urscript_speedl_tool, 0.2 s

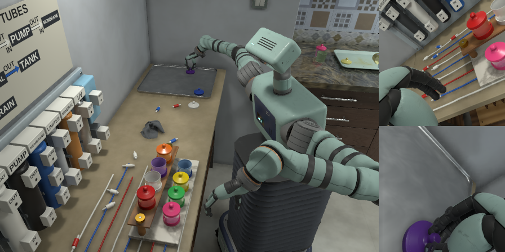R 5 837 1775, 0 100 0, -96 0 27, 6, tips 12 26 104, 20 46 105, 5 44 104. L 92 665 531, 0 100 0, 98 0 20, 64, tips 13 -1 105, 20 -77 105, 5 -78 105. Base. Camera 1727, 0 59 81, 100 0 0

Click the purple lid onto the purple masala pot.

speedl(in_tool([0.003, 0.000, -0.040, 0.00, 0.00, 0.00]), a=5) # right
rq_move(255) # right
set_thumb([0.000, 0.010, -0.005]) # right
set_index([-0.001, -0.010, -0.005]) # right
set_middle([0.002, -0.005, -0.005]) # right
speedl(in_tool([0.000, 0.000, 0.000, 0.00, 0.00, 0.00]), a=5) # left
rq_move(51) # left
set_thumb([0.000, 0.000, 0.000]) # left
set_index([0.000, 0.000, 0.000]) # left
set_middle([0.000, 0.000, 0.000]) # left
set_base([0.000, 0.000, 0.00])
